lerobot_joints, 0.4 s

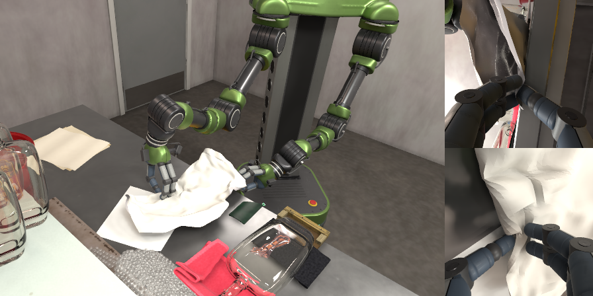R joints 37 52 68 -18 -111 -83, 647 -618 785, 45 14 -89, 64 64 42, 10, tips 0 -13 143, 12 14 145, -12 15 145. L joints -46 29 73 21 -45 -24, 574 -388 759, 45 -88 15, 7 -14 -99, 0, tips 0 6 147, 12 -5 148, -12 -4 148. Torso joints 335. Camera 1350 -570 1403, -83 13 -55, 11 99 7
{"right_j1.pos": 36.6, "right_j2.pos": 52.3, "right_j3.pos": 67.5, "right_j4.pos": -18.1, "right_j5.pos": -110.9, "right_j6.pos": -82.6, "right_grip.pos": 8, "right_thumb_x.pos": 0.0, "right_thumb_y.pos": -12.8, "right_thumb_z.pos": 143.1, "right_index_x.pos": 11.5, "right_index_y.pos": 14.2, "right_index_z.pos": 145.1, "right_middle_x.pos": -11.5, "right_middle_y.pos": 14.6, "right_middle_z.pos": 145.3, "left_j1.pos": -46.0, "left_j2.pos": 28.8, "left_j3.pos": 72.5, "left_j4.pos": 20.6, "left_j5.pos": -45.5, "left_j6.pos": -23.9, "left_grip.pos": 0, "left_thumb_x.pos": 0.0, "left_thumb_y.pos": 5.6, "left_thumb_z.pos": 146.5, "left_index_x.pos": 11.5, "left_index_y.pos": -4.8, "left_index_z.pos": 147.7, "left_middle_x.pos": -11.5, "left_middle_y.pos": -4.1, "left_middle_z.pos": 147.9, "t1.pos": 335.0}

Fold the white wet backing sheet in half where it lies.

{"right_j1.pos": 38.7, "right_j2.pos": 52.0, "right_j3.pos": 67.9, "right_j4.pos": -12.3, "right_j5.pos": -111.0, "right_j6.pos": -82.3, "right_grip.pos": 0, "right_thumb_x.pos": 0.0, "right_thumb_y.pos": -9.6, "right_thumb_z.pos": 143.0, "right_index_x.pos": 11.5, "right_index_y.pos": 10.5, "right_index_z.pos": 144.2, "right_middle_x.pos": -11.5, "right_middle_y.pos": 10.5, "right_middle_z.pos": 144.3, "left_j1.pos": -46.0, "left_j2.pos": 28.8, "left_j3.pos": 72.5, "left_j4.pos": 20.7, "left_j5.pos": -45.5, "left_j6.pos": -23.9, "left_grip.pos": 0, "left_thumb_x.pos": 0.0, "left_thumb_y.pos": -10.4, "left_thumb_z.pos": 138.2, "left_index_x.pos": 11.5, "left_index_y.pos": 7.7, "left_index_z.pos": 141.2, "left_middle_x.pos": -11.5, "left_middle_y.pos": 9.2, "left_middle_z.pos": 141.4, "t1.pos": 335.0}
